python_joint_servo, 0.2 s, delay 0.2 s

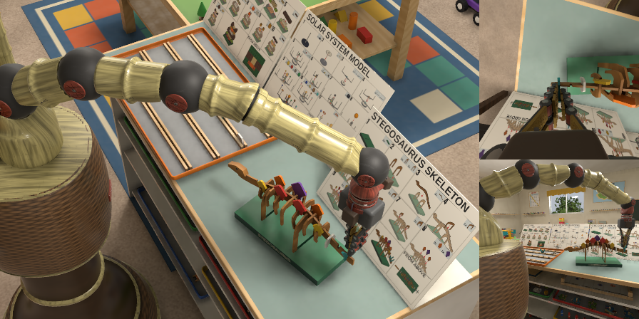R joints 22 63 11 38 0 67 119, 801 -303 136, -1 1 -100, -63 78 1, 4. Torso joints 249. Camera 462 -1217 1466, 5 67 -74, 100 -9 -1
arm.servo_j([0.378, 1.104, 0.195, 0.670, 0.007, 1.177, 2.083])
arm.gripper.move(0.004)
torso.move(0.249)

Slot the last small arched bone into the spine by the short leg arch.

arm.gripper.move(0.019)
